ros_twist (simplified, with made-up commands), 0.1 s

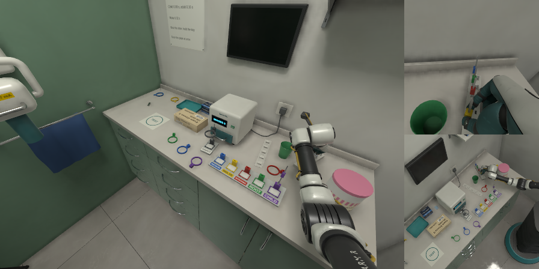R 621 -513 118, 35 15 -92, 26 -96 -6, 1, tips 15 35 124, 16 58 125, 7 45 62, -10 43 56, -22 42 51. Base. Camera 77 -8 669, 77 -2 -64, -3 -100 0

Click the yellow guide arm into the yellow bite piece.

twist: {linear: {x: -0.036, y: 0.152, z: 0.023}, angular: {x: 0.05, y: 0.00, z: -0.95}}
gripper: {position: 0.000}
thumb: {thumb_x: 0.000, thumb_y: 0.000, thumb_z: 0.000}
index: {index_x: 0.000, index_y: 0.000, index_z: 0.000}
middle: {middle_x: 0.000, middle_y: 0.000, middle_z: 0.000}
ring: {ring_x: 0.000, ring_y: 0.000, ring_z: 0.000}
little: {little_x: 0.000, little_y: 0.000, little_z: 0.000}
cmd_vel: {linear: {x: 0.000, y: 0.000}, angular: {z: 0.00}}
